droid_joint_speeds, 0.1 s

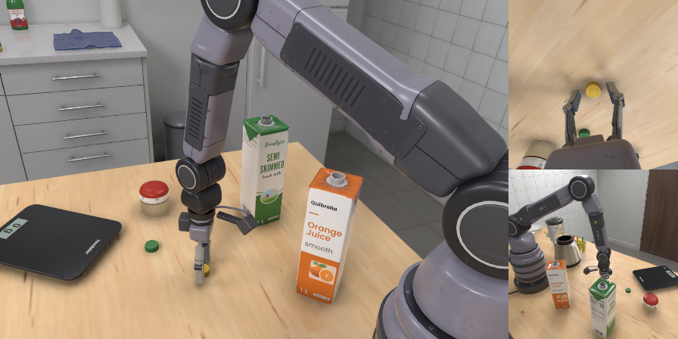R joints -35 61 110 0 10 -35, 332 229 919, 0 0 -100, -93 36 0, 45. Camera -237 324 1461, 82 -26 -51, -27 -96 5

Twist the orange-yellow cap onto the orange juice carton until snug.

[0.00, 0.00, 0.00, 0.00, 0.00, 0.00, 0.94]
